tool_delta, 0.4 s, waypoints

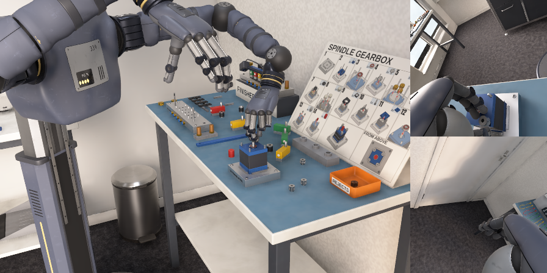R -25 192 730, 0 100 0, 87 0 -49, 96, tips 15 -12 123, 21 106 124, 4 106 125, -13 107 122, -28 104 102. L 121 463 1119, 0 100 1, 57 -1 82, 18, tips 15 -30 124, 24 -63 126, 6 -63 125, -10 -41 64, -22 -39 57. Base. Camera 575, -2 38 92, 100 5 0

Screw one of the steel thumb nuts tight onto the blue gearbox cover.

R500500500 L500500499500500425499t500500500i501500500m500501500r500501502l500500502 B500500500
